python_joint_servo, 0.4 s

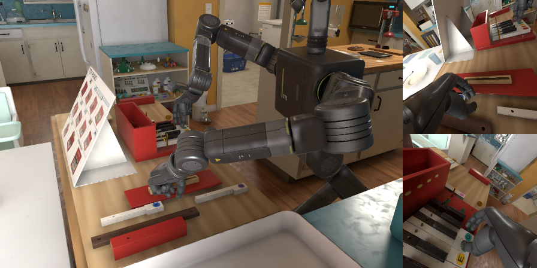R joints 120 29 -125 115 81 -91 158, 450 -197 922, 11 6 -99, 27 -96 -2, 32, tips 15 22 125, 23 69 126, 4 70 126, -10 40 66, -21 39 60. L joints 108 55 -119 81 135 -48 -35, 537 267 914, -17 -17 -97, -70 72 0, 12, tips 15 -33 124, 24 -60 126, 6 -61 125, -10 -40 67, -21 -39 59. Torso joints 262. Base. Camera 617 968 1416, -19 -89 -42, -98 21 1
right.servo_j([2.087, 0.506, -2.188, 2.010, 1.410, -1.584, 2.760])
right.gripper.move(0.032)
right.move_thumb(0.015, 0.022, 0.125)
right.move_index(0.023, 0.069, 0.126)
right.move_middle(0.004, 0.070, 0.126)
right.move_ring(-0.010, 0.040, 0.066)
right.move_little(-0.021, 0.039, 0.060)
left.servo_j([1.880, 0.952, -2.073, 1.417, 2.351, -0.832, -0.619])
left.gripper.move(0.012)
left.move_thumb(0.015, -0.033, 0.124)
left.move_index(0.024, -0.060, 0.126)
left.move_middle(0.006, -0.061, 0.125)
left.move_ring(-0.010, -0.040, 0.067)
left.move_little(-0.021, -0.039, 0.059)
torso.move(0.262)
base.move(0.000, 0.000, 0.000)

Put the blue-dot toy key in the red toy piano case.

right.servo_j([2.093, 0.507, -2.184, 2.012, 1.416, -1.589, 2.757])
right.gripper.move(0.030)
right.move_thumb(0.015, 0.024, 0.124)
right.move_index(0.024, 0.069, 0.125)
right.move_middle(0.006, 0.069, 0.126)
left.move_middle(0.006, -0.060, 0.125)
